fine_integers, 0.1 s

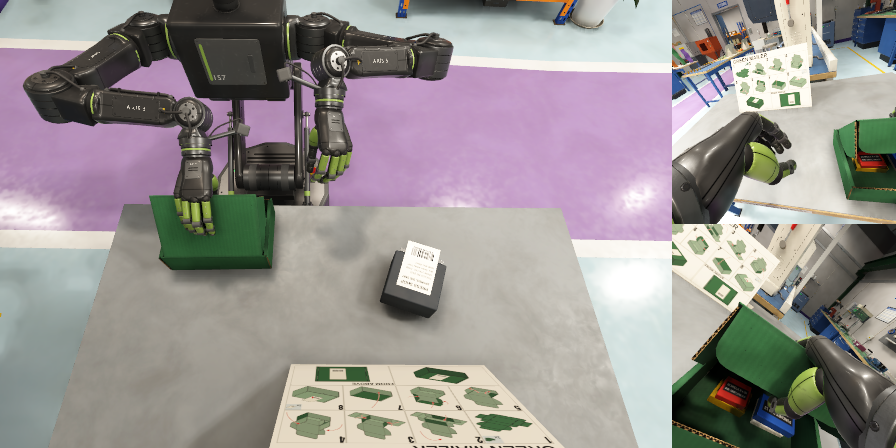R 540 -3 926, 36 4 -93, 93 1 36, 59, tips 15 13 124, 21 87 125, 4 87 125, -12 86 122, -28 85 110. L 463 224 993, 30 -33 -89, -91 -39 -16, 17, tips 15 -31 125, 21 -63 125, 4 -63 125, -13 -63 121, -27 -66 109. Base. Camera 939 257 1657, -46 2 -89, 1 100 2
53986,-288,92646,20224,20537,4155,5889,1478,1272,12418,2092,8654,12531,402,8668,12491,-1250,8604,12151,-2777,8477,10966,46251,22372,99257,24421,-16641,6851,1702,1546,-3089,12482,2123,-6289,12526,403,-6293,12509,-1252,-6316,12129,-2708,-6563,10889,0,0,0

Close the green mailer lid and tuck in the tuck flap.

53566,-190,90660,20289,20619,4045,4635,1546,1481,12423,2093,8443,12532,402,8458,12492,-1236,8402,12172,-2748,8540,10966,46441,22367,99136,24434,-16608,6839,1702,1533,-3098,12481,2040,-6379,12525,408,-6334,12542,-1255,-6320,12126,-2711,-6568,10887,10,-12,3
